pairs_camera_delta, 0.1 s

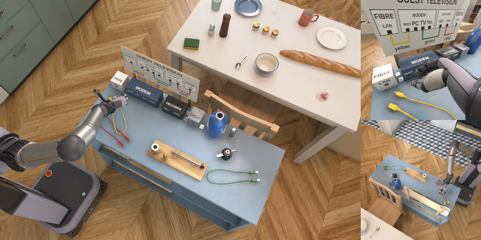R -304 -118 1395, -23 -32 92, 97 -17 19, 13, tips 13 27 104, 20 52 105, 5 52 105, -8 34 55. Base. Camera 1352, 1 -42 -91

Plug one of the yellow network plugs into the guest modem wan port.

position x=-8 y=+7 z=+3 rotation rx=-0.4 ry=-2.5 rz=-3.8 grip=+1 thumb thumb_x=+0 thumb_y=+0 thumb_z=+0 index index_x=+0 index_y=+0 index_z=+0 middle middle_x=+0 middle_y=+0 middle_z=+0 ring ring_x=+0 ring_y=+0 ring_z=-1 | base forward=+0 left=+0 turn_left=+0.0
